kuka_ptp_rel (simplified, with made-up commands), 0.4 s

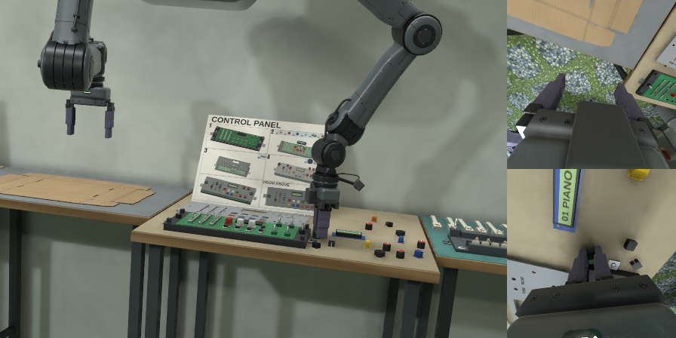R joints 40 58 -116 98 -20 -31 7, 182 -342 16, -1 0 -100, -95 -31 0, 15. L joints -30 -5 10 130 5 -100 -16, 253 300 215, 0 0 -100, 0 -100 0, 94. Torso joints 657. Base. Camera -1247 -235 401, 99 5 -16, 7 -99 8

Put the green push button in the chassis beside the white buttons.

R: PTP_REL {A1 0.80, A2 1.57, A3 0.23, A4 2.36, A5 -1.03, A6 -0.80, A7 -0.12}
R: GRIP(0.3)
L: PTP_REL {A1 -0.02, A2 0.00, A3 -0.06, A4 -0.01, A5 -0.01, A6 0.03, A7 0.06}
